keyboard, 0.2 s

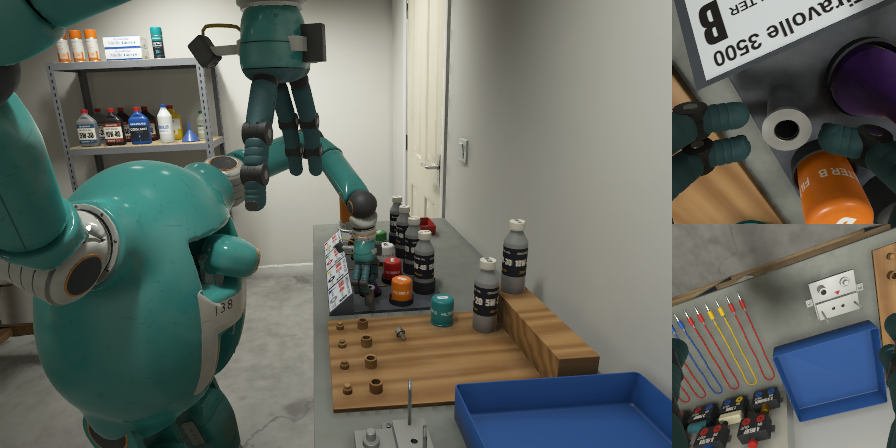R -54 79 431, 0 100 0, 22 0 98, 126, tips 0 -75 146, 12 74 147, -12 74 147. L 66 515 1092, 5 100 4, 39 -6 92, 40, tips 0 29 129, 12 -28 131, -12 -28 130. Base. Camera 572, -1 29 96, 100 4 0

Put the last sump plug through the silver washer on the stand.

L> r3
